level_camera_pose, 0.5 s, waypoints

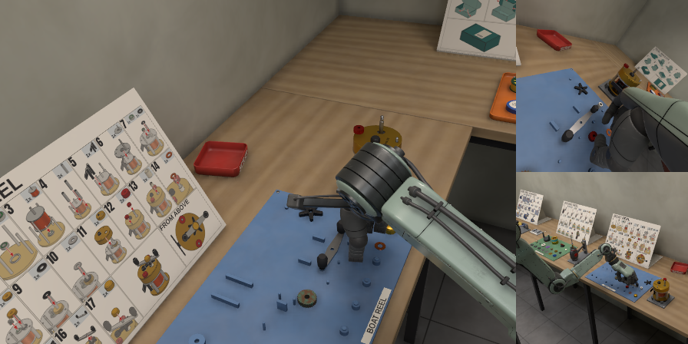R 120 600 594, 0 100 0, 24 0 97, 12, tips 22 34 129, 23 79 130, 8 52 89, -13 48 80. Base. Camera 635, -5 60 80, 100 8 0
R530650399500600500524500597012t500500500i500500500m500500500r500500500 B500500500

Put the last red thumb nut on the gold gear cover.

R530657398500600500525500597012
